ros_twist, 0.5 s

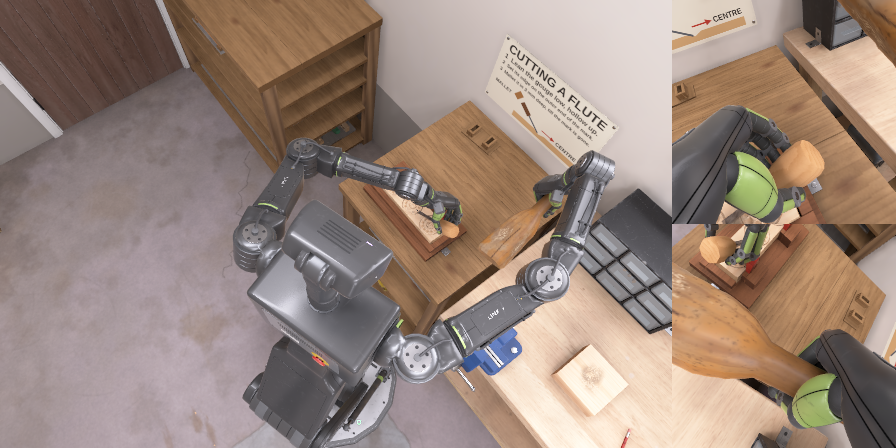R 603 -304 1099, -15 -39 -91, 25 87 -42, 0, tips 14 47 120, 21 46 124, 4 42 123, -12 47 122, -27 47 108. L 473 -99 984, -24 -37 -90, -91 41 7, 32, tips 15 -20 125, 22 -68 125, 3 -67 126, -12 -63 122, -27 -63 109. Base. Camera -173 -203 2278, 33 26 -91, 59 -81 -2

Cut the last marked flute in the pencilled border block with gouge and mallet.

right_twist: {linear: {x: 0.041, y: 0.172, z: -0.123}, angular: {x: 0.11, y: -0.29, z: -0.58}}
right_gripper: {position: 0.000}
right_thumb: {thumb_x: 0.000, thumb_y: 0.000, thumb_z: 0.000}
right_index: {index_x: 0.000, index_y: 0.000, index_z: 0.000}
right_middle: {middle_x: 0.000, middle_y: 0.000, middle_z: 0.000}
right_ring: {ring_x: 0.000, ring_y: 0.000, ring_z: 0.000}
right_little: {little_x: 0.000, little_y: 0.000, little_z: 0.000}
left_twist: {linear: {x: 0.001, y: -0.002, z: -0.002}, angular: {x: 0.00, y: 0.00, z: 0.00}}
left_gripper: {position: 0.017}
left_thumb: {thumb_x: 0.000, thumb_y: 0.000, thumb_z: 0.000}
left_index: {index_x: 0.000, index_y: 0.000, index_z: 0.000}
left_middle: {middle_x: 0.000, middle_y: 0.000, middle_z: 0.000}
left_ring: {ring_x: 0.000, ring_y: 0.000, ring_z: 0.000}
left_little: {little_x: 0.000, little_y: 0.000, little_z: 0.000}
cmd_vel: {linear: {x: 0.000, y: 0.000}, angular: {z: 0.000}}
